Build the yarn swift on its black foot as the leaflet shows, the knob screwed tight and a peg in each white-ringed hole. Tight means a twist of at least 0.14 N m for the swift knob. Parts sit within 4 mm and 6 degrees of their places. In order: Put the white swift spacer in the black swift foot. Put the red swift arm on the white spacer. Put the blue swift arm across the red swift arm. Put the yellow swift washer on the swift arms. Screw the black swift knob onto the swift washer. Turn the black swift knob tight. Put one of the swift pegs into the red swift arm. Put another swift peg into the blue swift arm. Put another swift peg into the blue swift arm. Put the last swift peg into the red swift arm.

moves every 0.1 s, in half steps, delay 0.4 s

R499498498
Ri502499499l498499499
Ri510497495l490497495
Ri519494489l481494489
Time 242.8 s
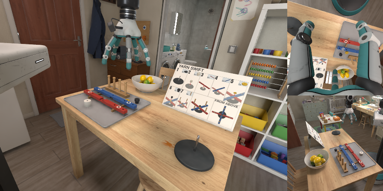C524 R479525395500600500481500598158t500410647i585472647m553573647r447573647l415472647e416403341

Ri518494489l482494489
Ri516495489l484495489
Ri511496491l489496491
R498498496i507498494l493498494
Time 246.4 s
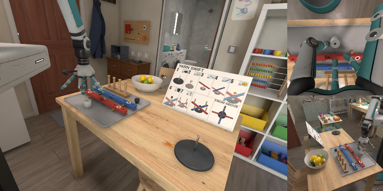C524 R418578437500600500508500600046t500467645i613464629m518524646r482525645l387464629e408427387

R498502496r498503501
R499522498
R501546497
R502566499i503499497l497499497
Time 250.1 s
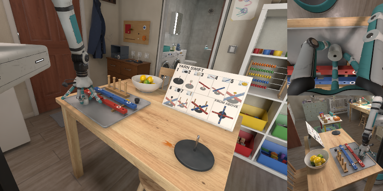C524 R412597443500600500507500600051t500466646i612464630m520527647r480527646l388464630e406442399

Rt500504500m497496500r503496500
Rt500504500m497496500r503496500
Rt500504500m497496500r503496500
Rt500504500m497496500r503496500
Rt500504500m496496500r503496500
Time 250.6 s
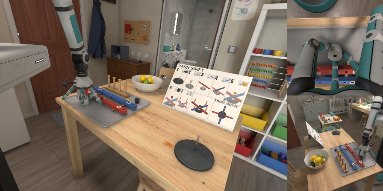C524 R412597443500600500507500600042t500470646i611464631m517523647r483523646l389464631e406442399

Rt500502499m498498499r502498499
Rt500508496i499500500m495494496r505494496l501500500
Rt500514493i497501503m492489493r508489493l503501503
Rt500516492i494502505m491488493r508489493l506502505
Rt500515492i494502504m491489493l506502504
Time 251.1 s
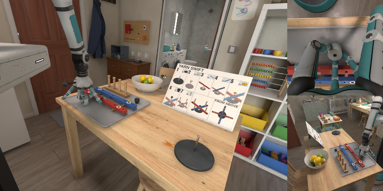C524 R412597443500600500507500600034t500474647i611464631m515520648r485520647l389464631e406442399

Ri495502504l505502504
Ri494502504l506502504
Rt500514493i493502504l506502504
hold
R501494497i495501503l505501503
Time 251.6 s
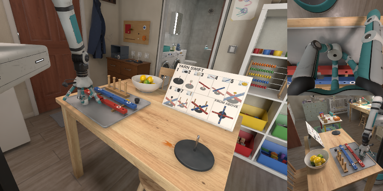C524 R412597443500600500507500600032t500476646i603467637m514519646r486519646l397467637e406442399

R503470496i494502503l504501502
R512446492
R537438475500502500500l503501501
R562444458500504500500i497501501r508489494l503501501
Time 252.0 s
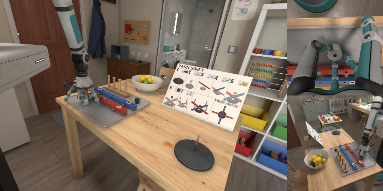C524 R412597443500600500507500600032t500476646i596469642m514519646r486519646l403469641e406442399

R579458449500504500500l503501502
R588472444499506498500
R589478441499506498500
R588480440500506500500
